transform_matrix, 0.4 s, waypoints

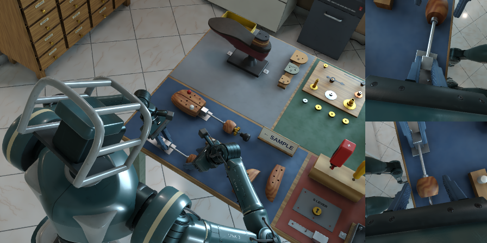R 407 -116 42, 4 56 -83, 100 -7 0, 70. L 412 3 21, -3 -57 -82, -100 4 0, 22. Base. Camera -263 -386 1308, 51 25 -82, 54 -84 8
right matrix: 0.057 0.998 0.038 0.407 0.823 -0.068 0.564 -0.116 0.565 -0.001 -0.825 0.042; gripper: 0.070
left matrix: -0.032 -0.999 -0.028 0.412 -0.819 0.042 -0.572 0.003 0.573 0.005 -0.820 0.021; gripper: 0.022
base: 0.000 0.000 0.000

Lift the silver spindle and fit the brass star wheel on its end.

right matrix: 0.464 0.885 0.035 0.429 0.773 -0.423 0.472 -0.077 0.433 -0.192 -0.881 0.082
left matrix: -0.034 -0.999 -0.031 0.411 -0.820 0.045 -0.571 0.005 0.572 0.006 -0.820 0.023; gripper: 0.000
base: -0.001 0.000 0.000
